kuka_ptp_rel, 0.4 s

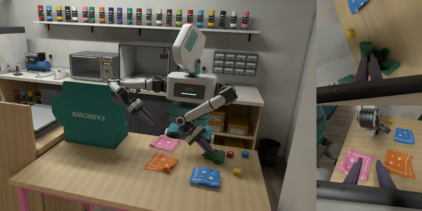R joints 83 74 -78 112 -48 67 -60, 398 -171 164, -1 76 -65, 100 1 -1, 41. L joints 102 4 -126 101 -95 106 77, 430 202 39, 22 77 -59, -16 -57 -81, 6. Torso joints 328. Base. Camera 1767 224 747, -92 -24 -32, -27 96 4

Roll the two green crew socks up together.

L: PTP_REL {A1 0.26, A2 -0.05, A3 0.27, A4 0.09, A5 0.27, A6 0.24, A7 -0.04}
L: GRIP(17.3)
